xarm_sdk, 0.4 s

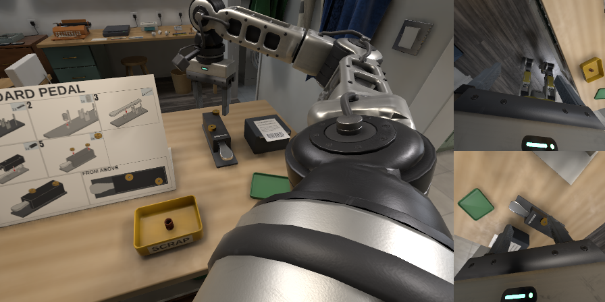R 361 -497 182, 0 0 -100, 100 2 0, 70. L 367 168 315, 0 0 -100, 0 -100 0, 110. Base. Head -61 40. Camera 81 -74 450, 37 -67 -64, -87 -49 0
right.set_servo_cartesian([360.7, -496.5, 182.0, 179.7, 0.1, 90.9])
right.set_gripper_position(543)
left.set_servo_cartesian([367.1, 167.9, 315.0, -180.0, 0.0, 0.1])
left.set_gripper_position(850)
base.move(0.0, 0.0, 0.0)
head.move(-60.9, 39.9)

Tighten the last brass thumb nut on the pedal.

finish()
